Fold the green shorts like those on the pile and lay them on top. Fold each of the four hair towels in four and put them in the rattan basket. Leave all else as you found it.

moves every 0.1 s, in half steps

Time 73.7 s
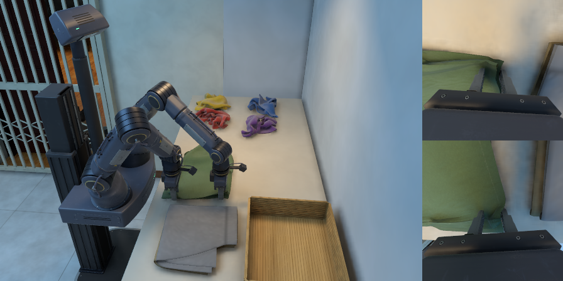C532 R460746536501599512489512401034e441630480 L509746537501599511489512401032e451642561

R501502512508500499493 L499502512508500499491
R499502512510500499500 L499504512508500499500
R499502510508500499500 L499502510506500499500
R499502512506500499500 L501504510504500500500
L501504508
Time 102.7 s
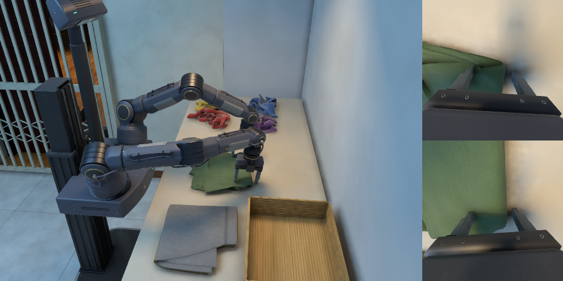C532 R535745556487599500599513501082e480674511 L534745605488599500599512501082e478644587

R498504500
hold
R498504500500500500507
R496502500
R492498499500500500513
R488494499500500500500
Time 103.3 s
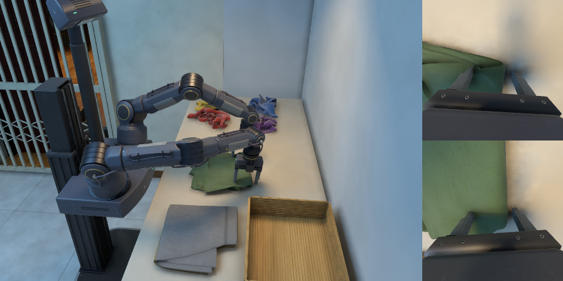C532 R534745556488599500599512501090e480673510 L534745605488599500599512501082e478644586

R488490499500500498500
R492494501
R496500500
R498506500
R498508500
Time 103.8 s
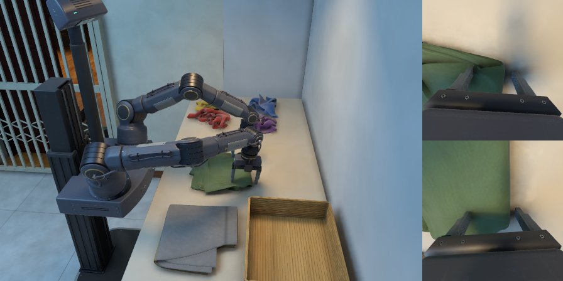C532 R534745557489599500599511501094e480672508 L534745605488599500599512501082e478644586

hold
R498504500
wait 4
R498504500500500502492 L498504498500500500493
hold
hold
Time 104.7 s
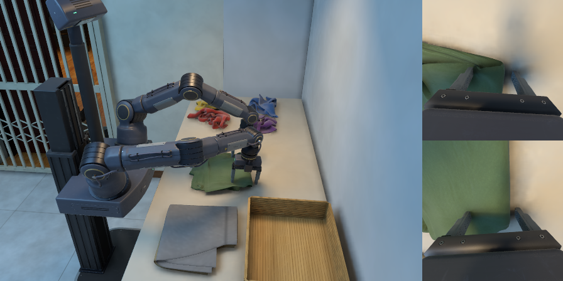C532 R534745557489599500599511501091e480672508 L534745605488599500599512501082e478644586

hold
L498502500
hold
R494502499500500502492 L496502500500500502493
R490502499 L492502499
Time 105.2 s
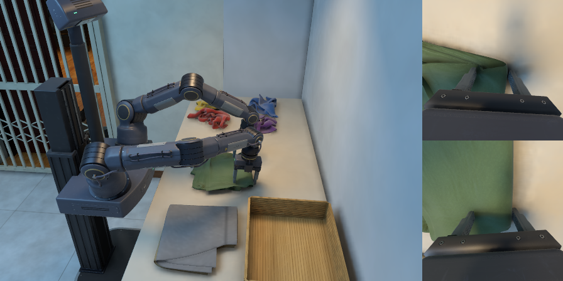C532 R534745557489599500599511501078e480672508 L535745605488599500599512501069e478644586

R486502500498500504490 L490502499498500504493
R484502500498500504490 L486502500
R486502500500500504493 L488502499500500504491
R486502500501500506500 L486502500501500506500
R486502500501500506491 L488502499501500506493
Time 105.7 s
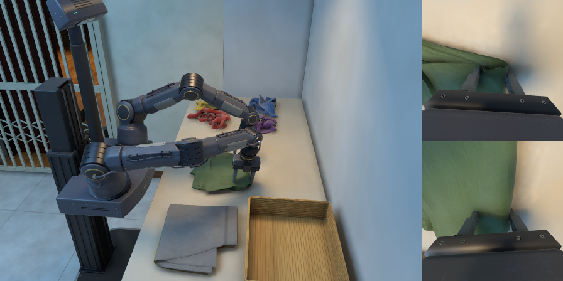C532 R531745557486599500599514501056e480672507 L533745605485599500599515501048e478644586

R486502500499500506500 L486502500499500506500
R484502500499500506492 L484502500501500506493
R484502500501500506500 L484502500501500508500
R486502500501500508490 L486502500501500510492
R486502498499500508490 L486502500499500510500
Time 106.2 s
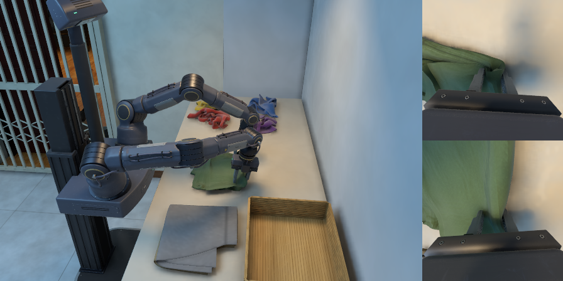C532 R529745557481598500598519501038e480672507 L531745604480598500598520501035e479645586

R488502499499500508493 L486502502499500510492
R486502500499500510500 L484502502499500512500
R484502500499500512490 L486502502500500514492
R482504500500498516500 L486502500500500518500
R482504500500498516500 L486502500500500516492
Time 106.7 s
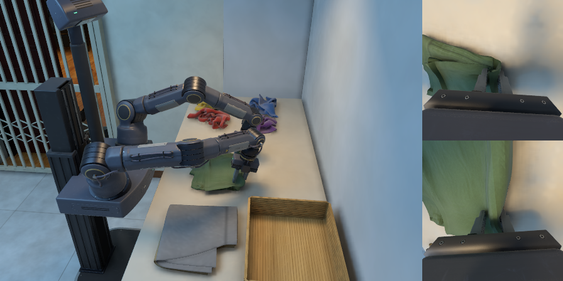C532 R527745556472596500596528501029e480674510 L528745604468595499595532500015e481648588

R484504500500500516490 L486504500
R482506500499500512490 L486504502500500504493e503510492
R486506498499500506490 L486506502
R488508497 L490506501
hold
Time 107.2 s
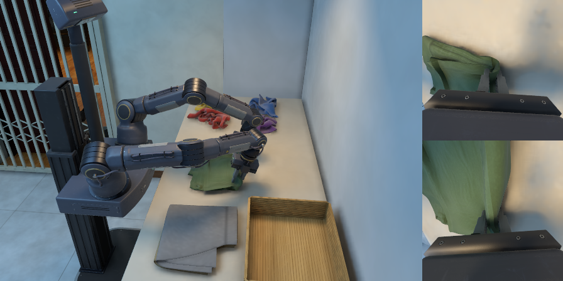C532 R524745557467594500594533501019e480676513 L527745604466594499594534500011e481649587

R490508499 L492506501502500500494
R494508499500500502492
R494508499500500500493 L496506502502500500495
R496508498500500500494 L498506502500498500495
R496508498500500500494 L496506502500498500495
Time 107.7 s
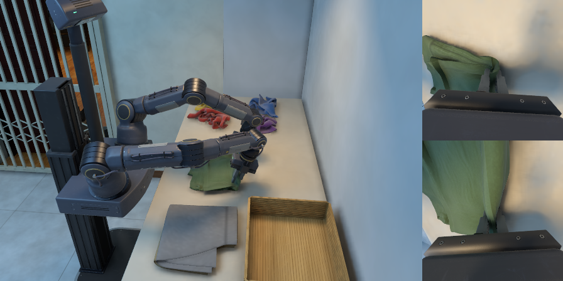C532 R524745557465594500594535501013e480676512 L526745604466594499594534501010e481649587

R496510498500498500494
hold
hold
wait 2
R494494499497502494500e498494482 L492490503501502494500
R490478499499502488500e498476464 L488476503501502490500
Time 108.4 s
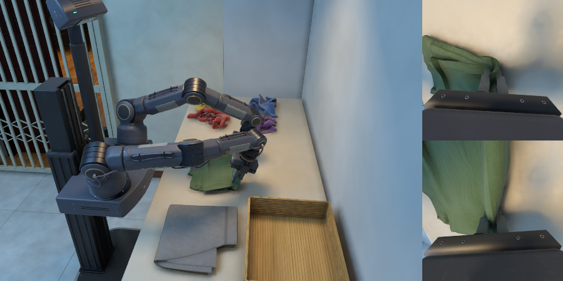C532 R523744557466594500594534501012e480676511 L526744604467594499594533501010e481648587

R488466497500502486500e495462458 L486466502502502486500
R488462497500502486500e494460464 L488460499500502486500
R490458499500502486500e495464472 L490458499500504486500
R490456501500502486500 L488456501501504488500
R484448500501504488500 L484448502501502488500
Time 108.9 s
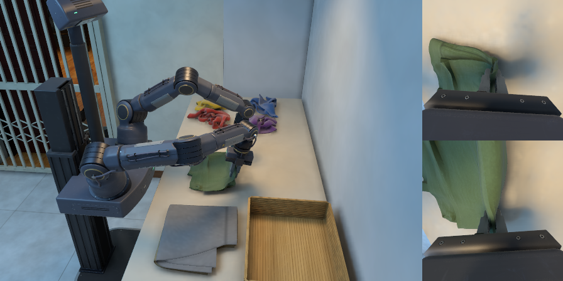C532 R521735557478598500598522499011e479666502 L523735605478598500598522498009e472636585

R478440500501504488500 L478440502500502486500
R474434501501502488500 L474434503500502486500
R474434503498500486500 L472434501501502488500
R474436503499502488500e482458482 L474436503501500488500
R474432503501502488500 L474434503499502488500
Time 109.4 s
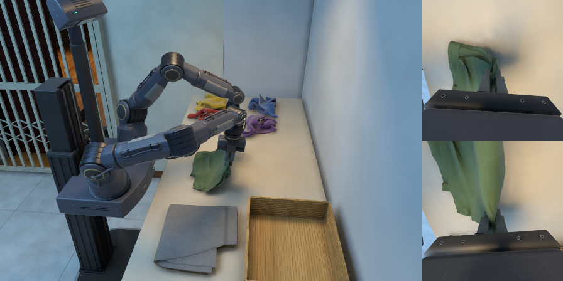C532 R515719557490599500599510497011e474652495 L517719605490599500599510497009e459620585

R472438501501502490500 L472438503499502490500
R470442501499502494500 L472444501501502494500
R468446502500502496500 L470446501501502494500
R468444500500502496500 L470446501500502496500
R466444500500502496500 L468444502500502496500
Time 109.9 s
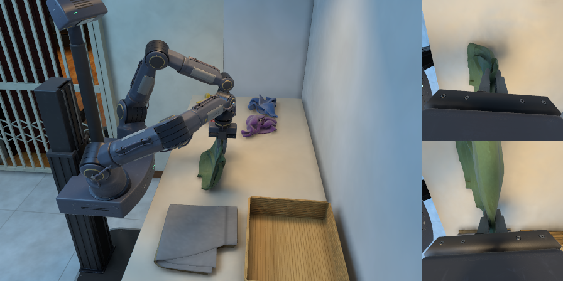C532 R508704557496600500600504495011e468641492 L510704606496600500600504495009e444610589

R466444502500502496500e479472490 L470446501500502496500
R466444502499504494500e479472490 L468444502499504494500
R468444500 L470444499
R475442491500502498500 L477442490502502498500e458484505
R482442480500502498500 L488442479502502498500e467490496
